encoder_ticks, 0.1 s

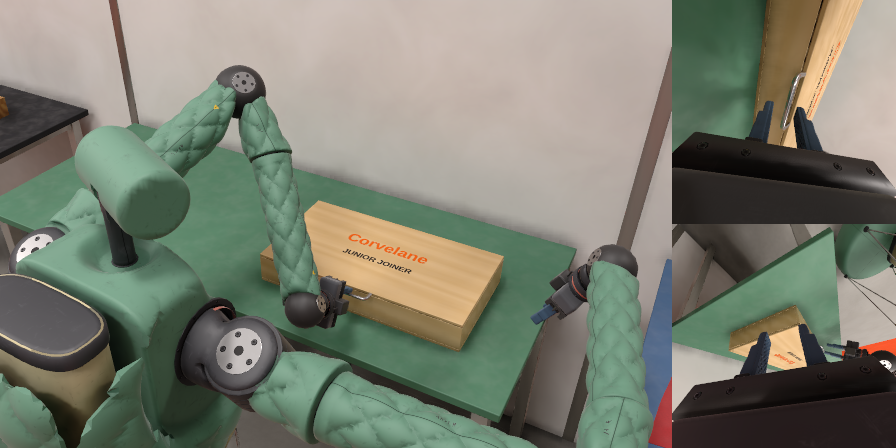R joints 119 91 -114 106 119 -80 -63, 620 -587 210, 12 51 -85, -98 22 0, 40. L joints 115 -6 -127 130 45 -92 58, 563 -135 91, 86 4 -50, 50 2 86, 30. Torso joints 602. Base. Camera -533 -788 1172, 70 44 -56, 52 -85 0
3400,3084,755,3259,3397,1140,1328,40,3359,1979,602,3523,2563,999,2713,30,602,0,0,2048

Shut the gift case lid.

3401,3084,756,3259,3397,1139,1330,40,3383,1997,638,3549,2609,1015,2699,30,601,0,0,2048
